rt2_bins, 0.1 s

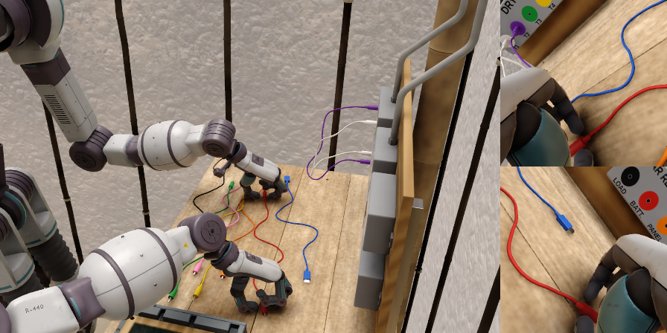R 623 -247 1, 10 -20 -98, 99 15 7, 11, tips 24 36 133, 26 81 135, 9 54 93. L 628 196 2, 6 21 -97, -100 1 -6, 12, tips 24 -36 133, 26 -81 135, 9 -55 93. Base. Camera 602 -1046 872, -1 85 -52, 100 2 0

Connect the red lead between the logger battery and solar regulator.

0 128 128 127 128 128 128 229 128 128 128 128 128 128 128 128 128 128 128 128 128 128 128 230 128 128 128 128 128 128 128 128 128 128 128 128
